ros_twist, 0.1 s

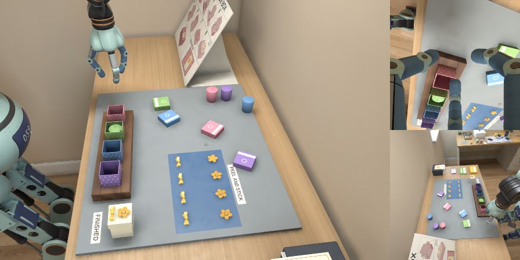R 361 36 138, 1 0 -100, 96 -27 1, 48, tips 0 -32 147, 28 16 147, -27 16 146. Base. Camera 429 -859 673, 15 74 -66, 98 -19 1

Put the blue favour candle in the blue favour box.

twist: {linear: {x: 0.000, y: 0.000, z: 0.000}, angular: {x: 0.00, y: 0.00, z: 0.00}}
gripper: {position: 0.049}
thumb: {thumb_x: 0.000, thumb_y: 0.000, thumb_z: 0.000}
index: {index_x: 0.000, index_y: 0.000, index_z: 0.000}
middle: {middle_x: 0.000, middle_y: 0.000, middle_z: 0.000}
cmd_vel: {linear: {x: 0.000, y: 0.000}, angular: {z: 0.00}}
